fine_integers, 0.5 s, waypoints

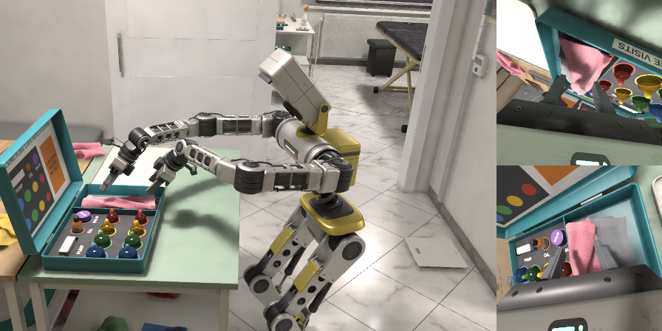R 731 -171 110, 61 7 -79, -31 -89 -32, 54. L 580 -113 128, 52 -38 -76, 32 92 -23, 50. Base. Camera 811 1433 955, -32 -84 -43, -94 33 5
73053,-17105,11028,-27218,6009,-9054,5448,57973,-11272,12786,3163,24719,-4350,5022,0,0,0

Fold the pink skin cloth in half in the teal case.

73103,-16994,9750,-27179,6014,-8996,5448,57891,-11327,12085,3146,24723,-4386,5022,-1,-1,-1
